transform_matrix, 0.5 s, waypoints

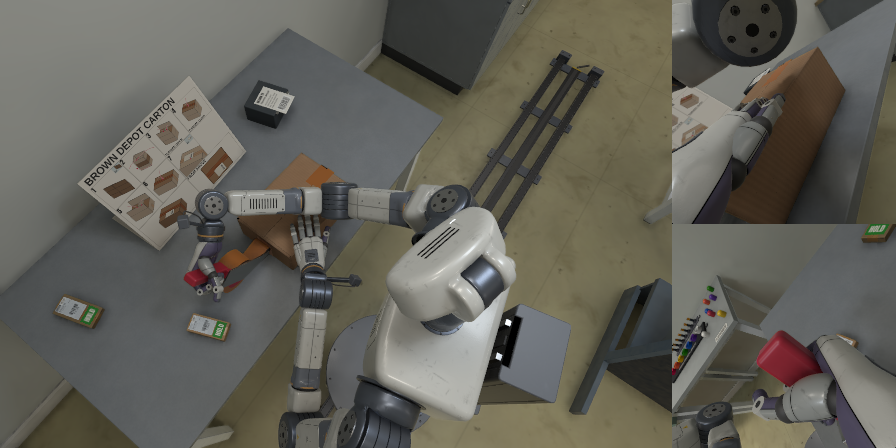R 493 98 224, -80 54 -25, 58 62 -52, 0, tips 37 31 122, 19 33 75, 5 32 75, -9 28 73, -19 29 74. L 359 -154 68, 18 -28 -94, -49 80 -33, 30, tips 56 -104 74, 28 -144 97, 5 -153 100, -17 -144 98, -40 -123 85. Base. Camera 167 217 1227, 14 -37 -92, -91 -40 3
right matrix: 0.130 0.579 -0.805 0.493 0.564 0.624 0.540 0.098 0.815 -0.524 -0.246 0.224; gripper: 0.000; thumb: 0.037 0.031 0.122; index: 0.019 0.033 0.075; middle: 0.005 0.032 0.075; ring: -0.009 0.028 0.073; little: -0.019 0.029 0.074
left matrix: -0.851 -0.494 0.175 0.359 -0.525 0.805 -0.278 -0.154 -0.004 -0.329 -0.944 0.068; gripper: 0.030; thumb: 0.056 -0.104 0.074; index: 0.028 -0.144 0.097; middle: 0.005 -0.153 0.100; ring: -0.017 -0.144 0.098; little: -0.040 -0.123 0.085
base: 0.000 0.000 0.000

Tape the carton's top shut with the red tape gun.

right matrix: 0.136 0.583 -0.801 0.494 0.588 0.604 0.539 0.096 0.797 -0.544 -0.260 0.238; thumb: 0.038 0.031 0.122; index: 0.019 0.034 0.074; middle: 0.005 0.033 0.071; ring: -0.009 0.029 0.068; little: -0.016 0.028 0.070
left matrix: -0.850 -0.501 0.164 0.359 -0.527 0.808 -0.263 -0.153 -0.001 -0.310 -0.951 0.065; gripper: 0.027; thumb: 0.056 -0.104 0.075; index: 0.026 -0.141 0.098; middle: 0.005 -0.150 0.104; ring: -0.019 -0.144 0.097
